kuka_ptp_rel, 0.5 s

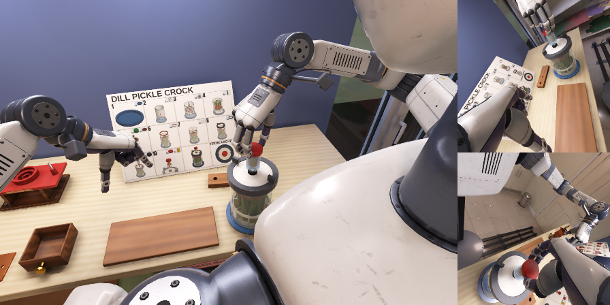R joints 90 37 -74 113 113 -72 -34, 409 -24 260, 6 1 -100, -31 95 -1, 34, tips 15 22 124, 25 71 125, 5 71 125, -10 42 56, -22 42 51. L joints 72 70 -60 109 107 -71 -31, 486 265 217, 0 0 -100, -39 92 0, 69, tips 15 12 123, 15 -101 125, 7 -43 74, -10 -40 66, -22 -39 59. Torso joints 749. Base. Camera 2 203 621, 72 -29 -63, -39 -92 -2

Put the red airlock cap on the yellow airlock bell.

R: PTP_REL {A1 -0.86, A2 0.04, A3 -0.44, A4 0.19, A5 -0.85, A6 0.55, A7 -0.26}
R: GRIP(18.8)
L: PTP_REL {A1 -0.01, A2 -0.10, A3 -0.02, A4 -0.20, A5 0.01, A6 -0.05, A7 -0.10}
L: GRIP(69.5)
